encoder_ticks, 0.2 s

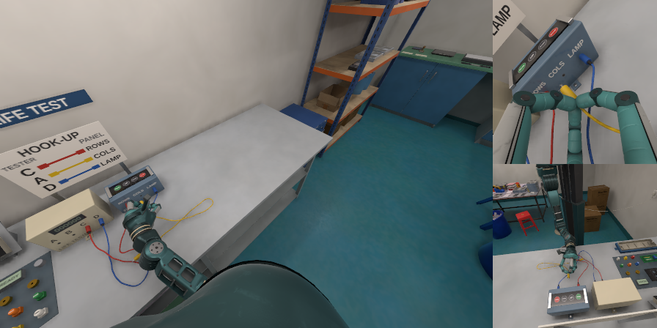R joints -71 6 102 121 20 35, 351 481 70, 67 54 -51, -12 -60 -79, 2, tips 0 -7 134, 9 5 137, -9 5 137. Torso joints 588. Base. Camera 108 15 682, 66 12 -74, 18 -98 0
1242,2118,3203,3429,2275,2448,2,0,-7,134,9,5,137,-9,5,137,588,0,0,2048

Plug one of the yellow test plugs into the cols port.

1246,2177,3163,3575,2349,2278,0,0,-5,133,1,0,131,-2,1,131,588,0,0,2048
